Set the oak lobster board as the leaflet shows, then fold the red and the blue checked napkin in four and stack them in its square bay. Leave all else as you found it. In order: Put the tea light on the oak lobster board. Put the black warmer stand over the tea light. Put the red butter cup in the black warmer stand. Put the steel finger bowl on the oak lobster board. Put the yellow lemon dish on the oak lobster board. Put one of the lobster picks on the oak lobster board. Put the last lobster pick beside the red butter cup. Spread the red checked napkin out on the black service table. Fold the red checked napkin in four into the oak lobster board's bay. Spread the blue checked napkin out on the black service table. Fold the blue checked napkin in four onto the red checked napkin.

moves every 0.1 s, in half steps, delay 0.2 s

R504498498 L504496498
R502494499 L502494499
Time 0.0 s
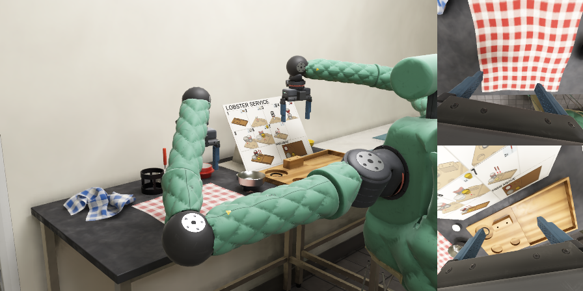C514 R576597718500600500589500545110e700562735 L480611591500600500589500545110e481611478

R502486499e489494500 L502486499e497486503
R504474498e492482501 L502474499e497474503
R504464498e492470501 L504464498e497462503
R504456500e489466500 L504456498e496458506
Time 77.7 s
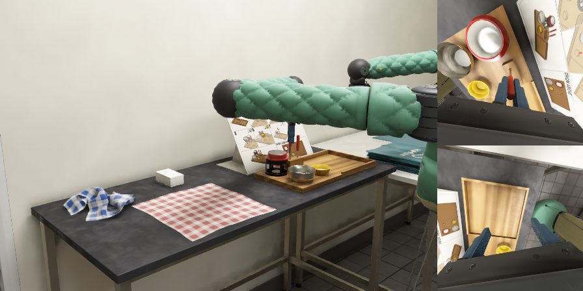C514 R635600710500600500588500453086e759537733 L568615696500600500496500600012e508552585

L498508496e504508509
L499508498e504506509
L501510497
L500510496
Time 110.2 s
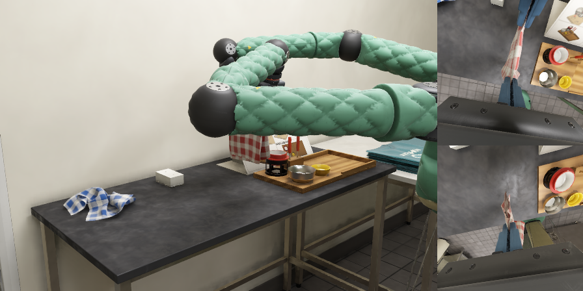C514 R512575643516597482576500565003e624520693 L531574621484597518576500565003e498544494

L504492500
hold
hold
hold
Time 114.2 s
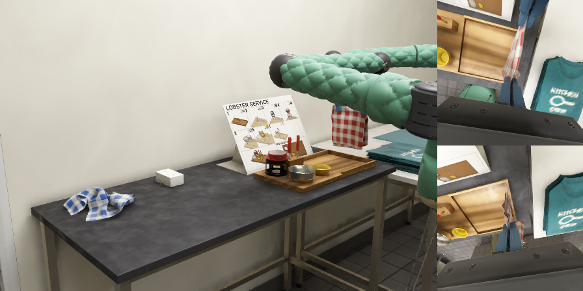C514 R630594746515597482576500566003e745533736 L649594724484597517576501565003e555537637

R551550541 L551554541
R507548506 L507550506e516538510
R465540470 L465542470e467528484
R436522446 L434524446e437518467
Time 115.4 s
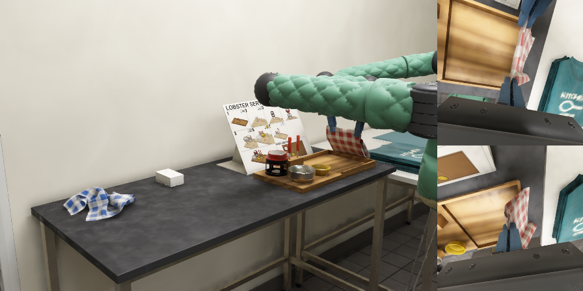C514 R620615737520597486575494565003e735539738 L639615715495596527575486564003e542552628

R462536464506500493500 L464538464514500483500e446558434
R468538468506500495500 L468540468512500483500e454556437
R469540470506500495500 L469540470513500485500e459556437
R472540473505500496500 L472540471510500489500
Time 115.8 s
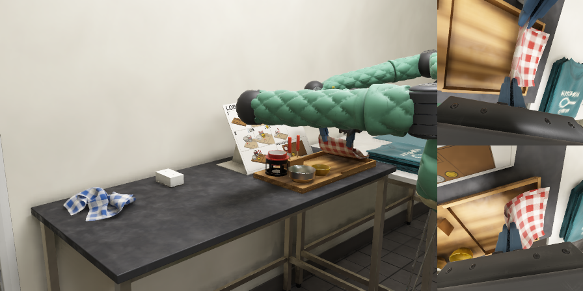C514 R611623729526596490575486565003e722541739 L630623707508592538572469562003e527563613

R473532475503500497500 L475532474507500490500
R474530477504500498500 L476532476506500493500
R477530478504500498500e450518496 L478532475506500493500
R479528479e452516495 L477528478505500496500
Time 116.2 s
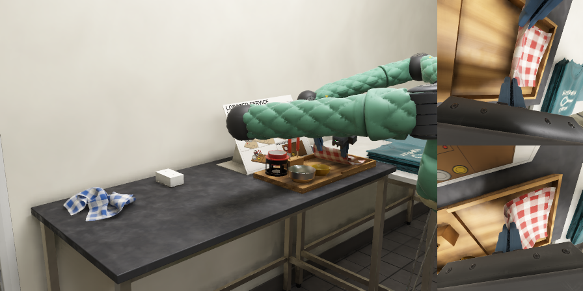C514 R605632724529595493575482564003e712544739 L624632702515589544569459560003e519573600

R481520482502500499500 L480522480505500496500
R488510488502500499500 L490510487
hold
hold
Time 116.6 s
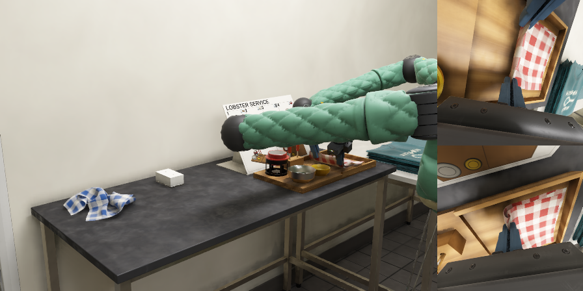C514 R600638720530595494574480564003e705546738 L619638698518586547567454558003e514580591

hold
L501498497
hold
R497498497
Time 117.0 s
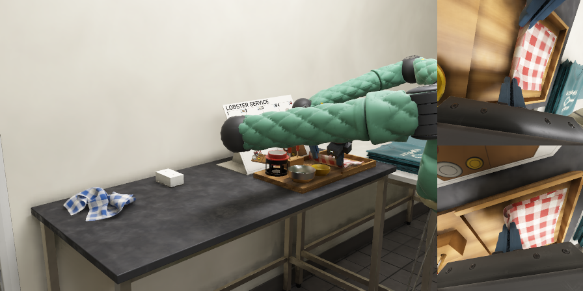C514 R600638720530595495574480564003e704547738 L619638698518586547567454558003e514580590

R496496495 L498498495
hold
hold
hold
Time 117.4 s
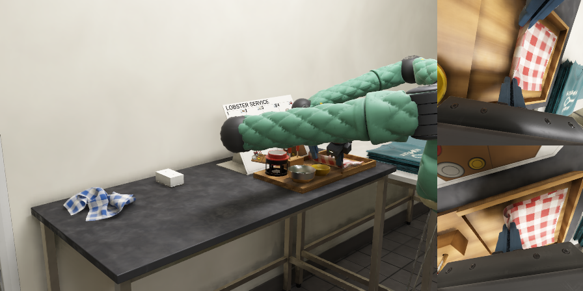C514 R600638720530595495574480564003e703547738 L619638698518586547567454558003e514580590

R499498498500500500519 L501496497500500500519
hold
hold
hold
R498490496 L499492492498500501500
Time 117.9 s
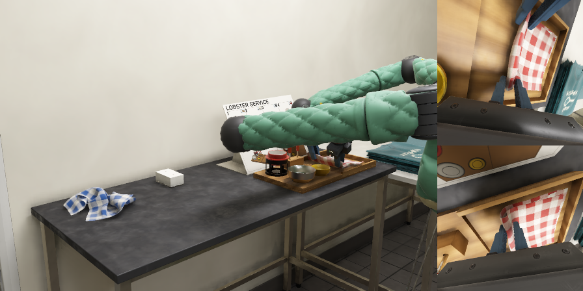C514 R600638720530595494574480564022e703547738 L619638698518586547567454558022e514580590

R492474497497500503500 L493478484491500509500
R488462497494500507500 L489468476484500518500e506448528
R490468498493500510500 L489472481480502524500e514438542
R494486496492500512495 L491488491477502528495e524446553
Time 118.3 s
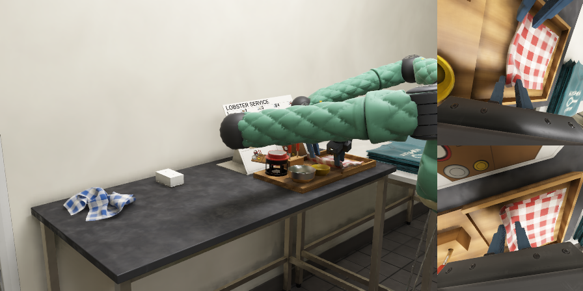C514 R598635720529596493575482564022e703546738 L618636696514589543569460560022e514578591

R499514492491500513500 L495512504476500529500e539460568
R503534492490500511492 L498528514476500529492
R506538493490500511500 L497532517478500525500
R505534491493500508500 L499530512482500519500
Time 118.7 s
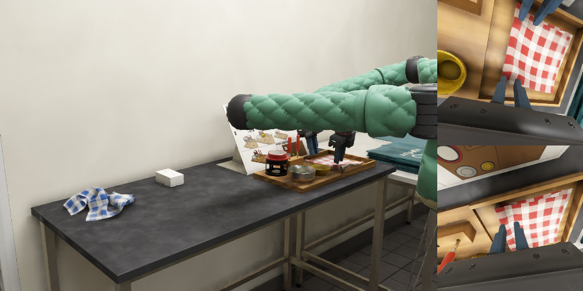C514 R598635719520597487576493565014e708547739 L616636695496596528575484564014e519565602

R501526493 L500524504492500510500
R500518496 L499516498
L498508495
hold
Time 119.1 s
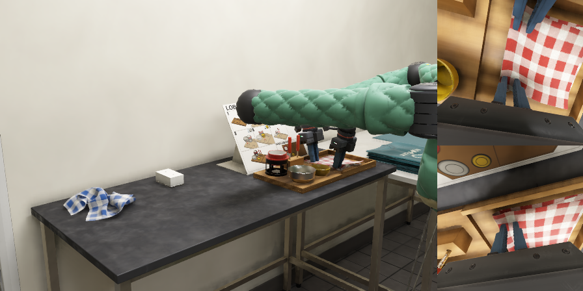C514 R598643718516597483576499565014e711553739 L616642698485597518576500565014e526563612

R501502497
hold
hold
L501498497
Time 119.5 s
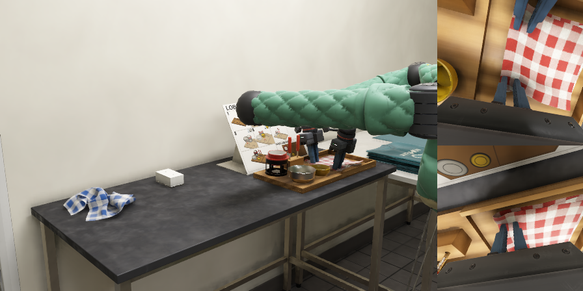C514 R598643718516597483576499565014e711553739 L616643698485597518576500565014e527564612

R501500497
R501486497 L501484497
R500466500 L503464497
R496434502 L504434494e499464503
R495406502e497462499 L504410489
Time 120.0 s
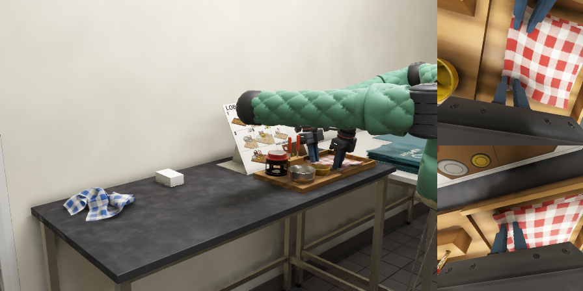C514 R598641718516597483576499565014e711553739 L616641698485597518576500565014e527564612

R494396501501502502500e495456498 L494400481
R492394501500502500505e492458497 L478402470500498500504
R489412500500508500500 L456416456497496499500
R487434499501514502503 L439436442497496499508
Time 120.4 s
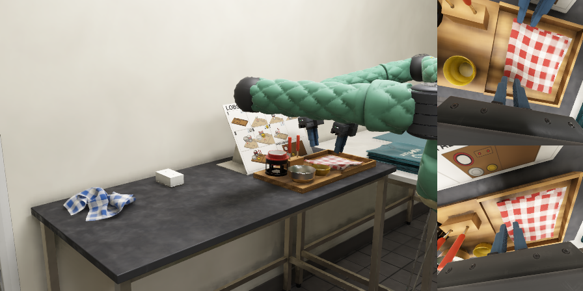C514 R597622719515597483576500565014e713545739 L615623695485597518576500565014e525553611

R487450499501518502500 L424450433497494499500
R488456499503518501503 L423460432497494499503e445486411
R488456499503518501500 L418462430497494499500e449484407
R487460495503516501503 L419466431497494499503e452486403
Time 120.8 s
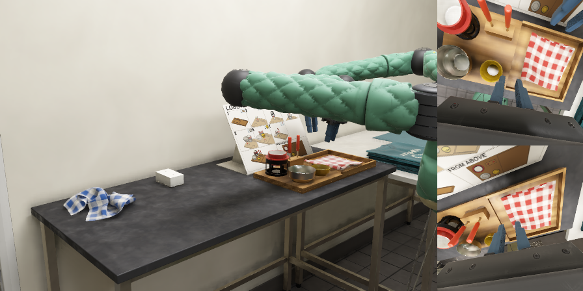C514 R594609720512598482583500556024e713539738 L602610683485598516574500568025e515546597

R478464490501516502500 L414470431497494499500
R468468484501516502503 L413472438497494499500
R461476481503518501500 L411478444497494497500
R456482476503520501500 L412482450498494496503e473500405
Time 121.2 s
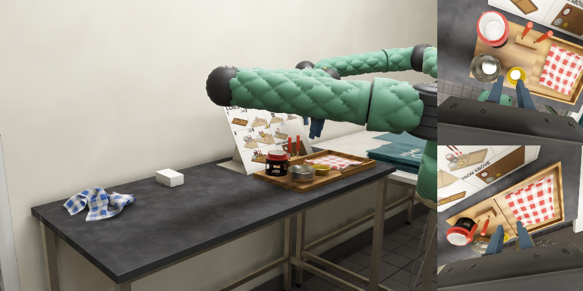C514 R590601719509598482589501546030e712535738 L584603669485598515571500571028e504542575

R455486472502526499500 L414486455499492498500
R456488471504532498500 L423488460497490499500
R455492472504536498500e445490490 L425492466497490497500
R453494473504536498500 L422492469498490496500
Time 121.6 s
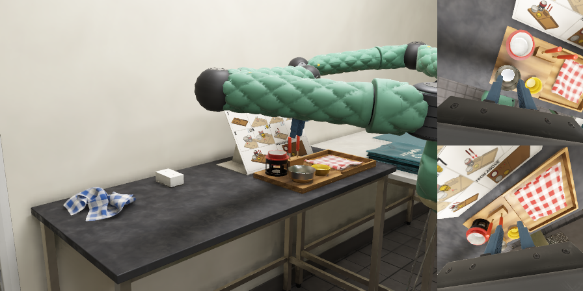C514 R581598714506598482596499529030e705533737 L565600659487598513567499574031e497541553

R448496468505538498500 L418496469498490496500
R445496466505538498503 L417498472497488497503e493506442
R442498463504538500500 L416500474497488497500
R439502462504538500500e427494480 L415500477499490498500
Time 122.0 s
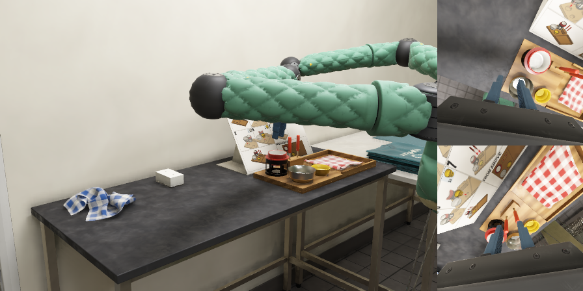C514 R570598708504599484600497502030e695529735 L547600652489599510561499579031e495543537

R438502460504536498500 L415500477499490498500
R437504458504536498500 L415500477497490497500
R437506458504538498500 L415502477497490497500
R434504462504538500500 L413502478499490498500
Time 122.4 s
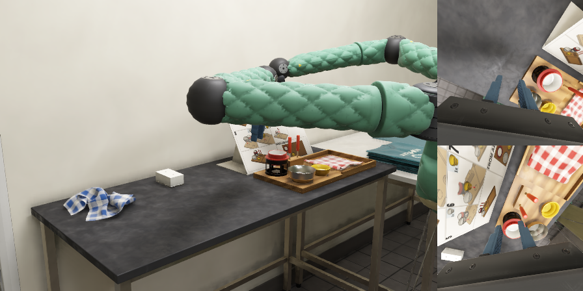C514 R556598700501599487596495474033e681526731 L528600647491599508555499584034e494543524

R435502459504538500500 L415502477499488498500e501508473
R437502458505536498503 L417500476498488496500e502502479
R438502460505536498500e417496456 L416498479498490496500
R435504459504538500500 L415502477497490499503
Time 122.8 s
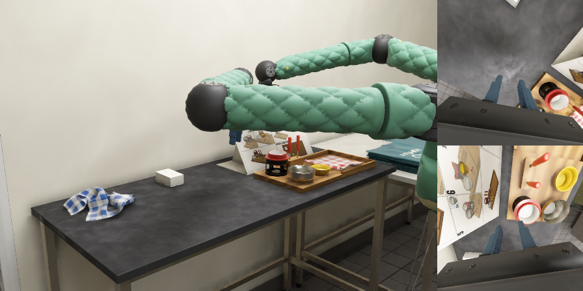C514 R541600691499599490585495448033e667525725 L509602642493600505547499588034e494545515

R435500459504538500500 L415502477497490499500
R438504460504536498500 L415502477498490496500
R435502459504538498500 L416500479498490496500
R435504459504538500500 L415500477497488499500
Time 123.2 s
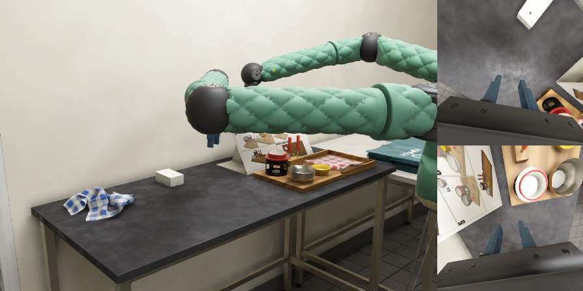C514 R526601682499600493567496426033e651523716 L489603637495600503541499591037e495546509

R438504460506536499500 L416500479497488499500e499504512
R438502460505536498500 L417500476499490498500e498502514
R437500458504536498500 L418498478499490498500
R437502458504536500500 L417500476499490498500
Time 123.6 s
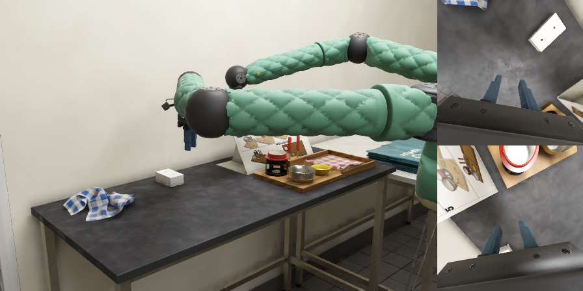C514 R512603673499600497544498410036e637523705 L470604633498600501533499594037e495547507

R449504466504532500500 L430500481497492499500
R465500476503524501500 L450500487497494499500
R483498488503512501500 L476496495
R498496495500504500500 L495494498
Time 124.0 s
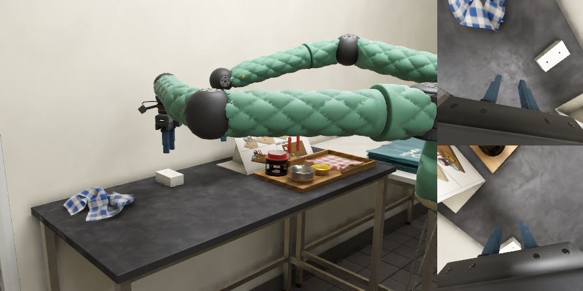C514 R499604665500600500520500402036e623524693 L453605628500600500527500596037e495548507

hold
hold
R503498501
hold
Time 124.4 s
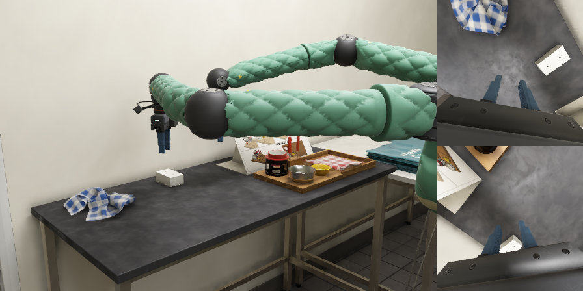C514 R497604664500600500516500401036e621524690 L451604628500600500526500597037e495548508

hold
R505498502 L505496502
R508498503 L506494504
L505494502
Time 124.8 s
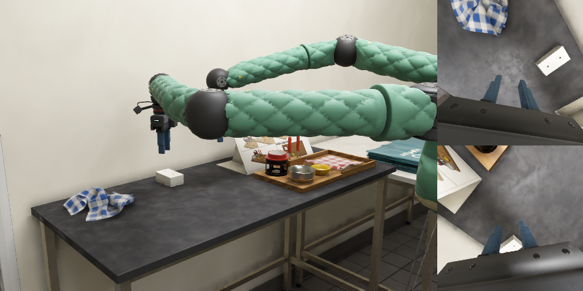C514 R497604664500600500516500401036e621524690 L451605628500600500526500597037e495548508

hold
hold
hold
B500501500
B500504500
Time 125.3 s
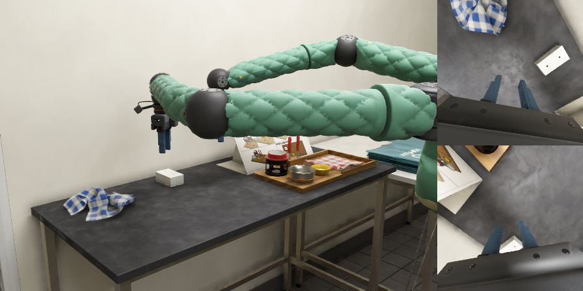C514 R498605665500600500516500401036e621524691 L451604628500600500526500597037e495548508

B501509500
B501512500
B501516499
B501520499
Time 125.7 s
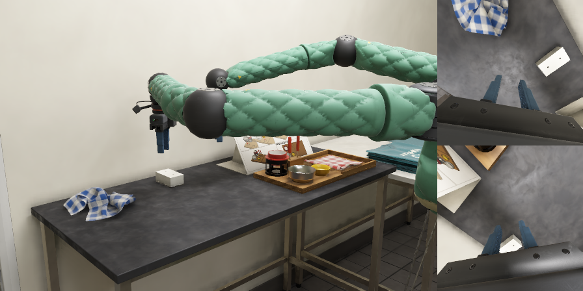C514 R496604664500600500516500401036e619524689 L449604627500600500526500597037e493548507

B501523500
B502526500
B502529499
B502534499
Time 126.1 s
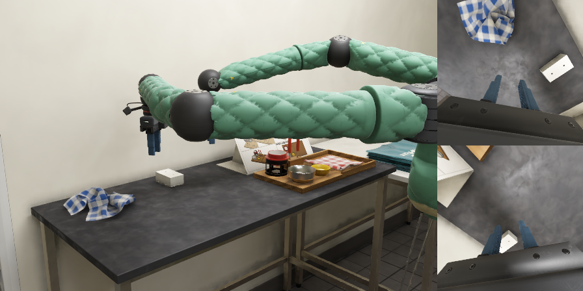C514 R489605658500600500516500401036e613524684 L442605621500600500526500597037e487548502

B502536499
B503538500
B503540500
B503543499
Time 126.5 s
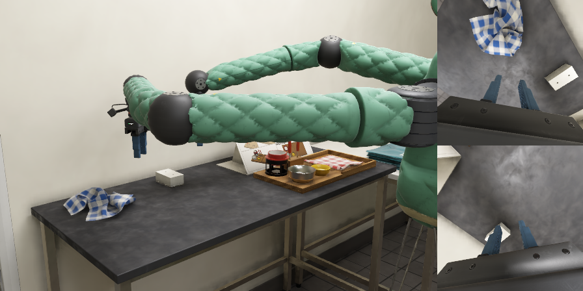C514 R477605650500600500516500401036e602524676 L431605614500600500527500596037e476548495

B503544499
B503545499
B503547499
B503548499
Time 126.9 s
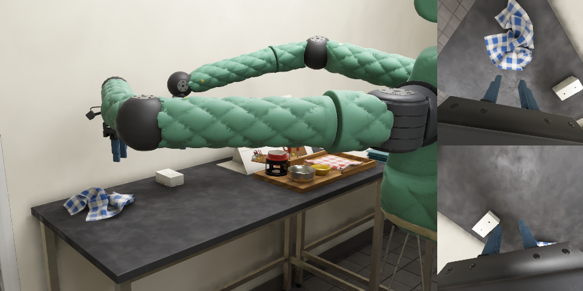C514 R463605640500600500516500401036e588524666 L416605603500600500527500596037e461548484

B503547499
B503548500
B503548499
B503546499
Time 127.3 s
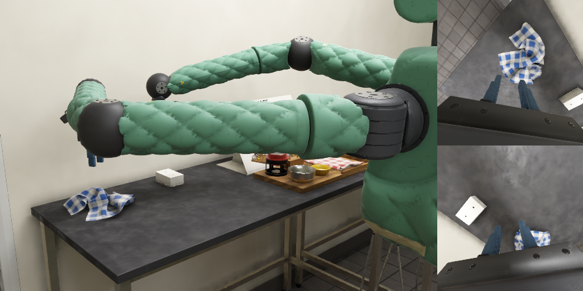C514 R447605628500600500516500401036e573524654 L400604592500600500527500596037e445548473

B503547499
B503546499
B503544499
B502542500
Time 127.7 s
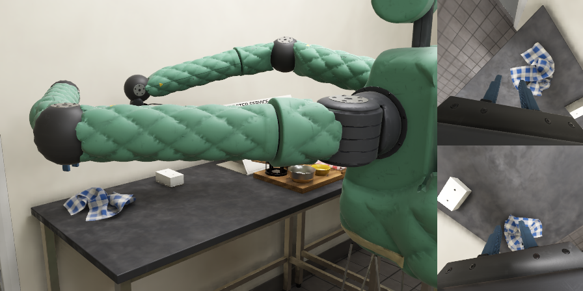C514 R431605617500600500515500401036e557524642 L384604580500600500527500596037e428548461

B502539500
B503537499
B502535499
B502532499
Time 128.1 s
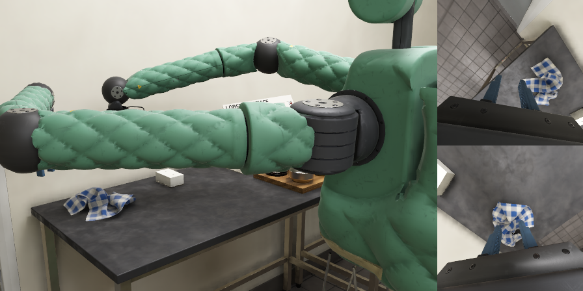C514 R417605606500600500515500401036e542524631 L370604570500600500527500596037e413548451

B502531499
B502527500
B501523500
B501519500
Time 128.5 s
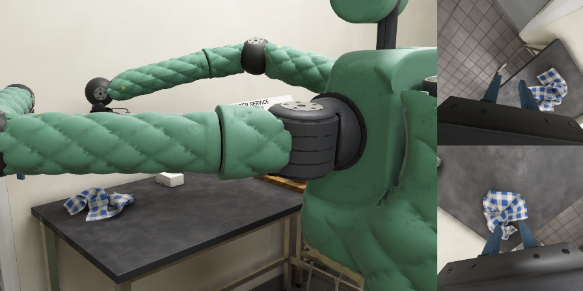C514 R406605599500600500515500401036e531524623 L359604563500600500528500596037e402548443

B501516499
B501512499
B501508500
B500504500
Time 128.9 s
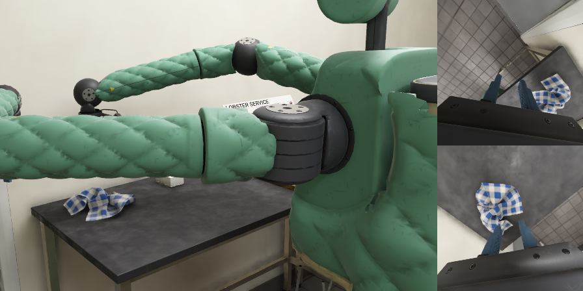C514 R400604594500600500515500401036e524524618 L353604558500600500528500596037e395548438

hold
hold
hold
hold
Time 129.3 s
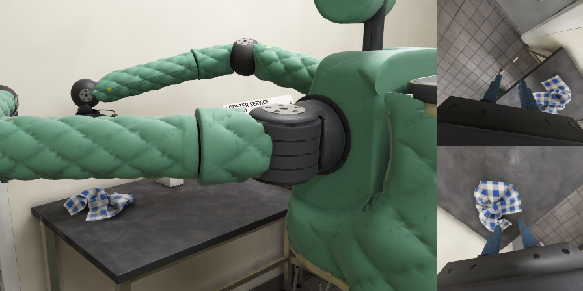C514 R399605593500600500515500401036e523524617 L352604557500600500528500596037e393548437

hold
R503516497
R502536495
R501554493500498500500
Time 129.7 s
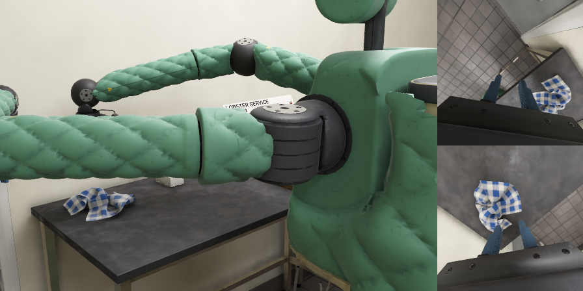C514 R399605593500600500515500401036e522524617 L352604557500600500528500596037e393548437

R499562494
R499568492501498502500
R499568492
R500570489500498500500
